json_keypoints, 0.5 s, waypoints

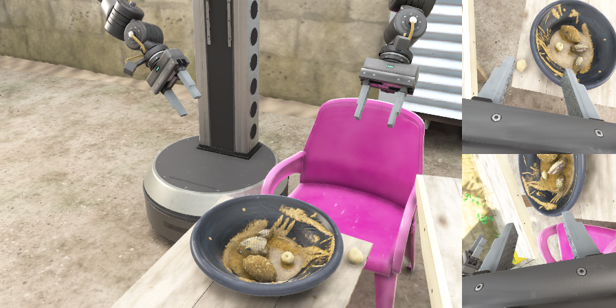R 490 204 700, 29 74 -60, -3 -63 -78, 56. L 427 620 711, 68 -8 -73, -8 -100 4, 58. Camera 1350 746 1101, -79 -40 -47, -44 90 -2
{"right": {"points": [454.7, 114.8, 772.4, 491.1, 227.4, 729.6, 489.0, 179.9, 670.3]}, "left": {"points": [344.9, 629.3, 798.3, 423.4, 580.7, 712.3, 429.6, 658.4, 709.3]}}

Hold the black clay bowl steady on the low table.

{"right": {"points": [461.9, 130.9, 774.2, 500.5, 240.5, 727.5, 493.5, 195.6, 671.7]}, "left": {"points": [354.9, 636.5, 800.5, 432.2, 590.7, 712.6, 438.5, 665.4, 711.1]}}
